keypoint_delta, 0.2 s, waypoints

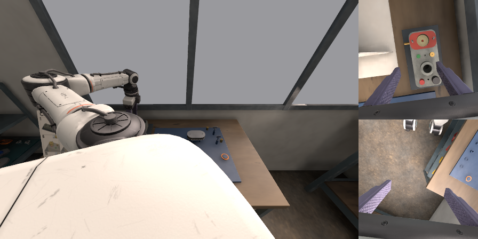R 347 163 46, 0 100 0, -34 0 94, 128. L -286 449 591, -19 98 3, 0 -3 100, 86. Base. Head 70 38. Camera 586, 0 61 79, 100 0 0

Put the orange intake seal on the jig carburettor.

R500500500 L545490483506504462506500534 B500500500 E500500
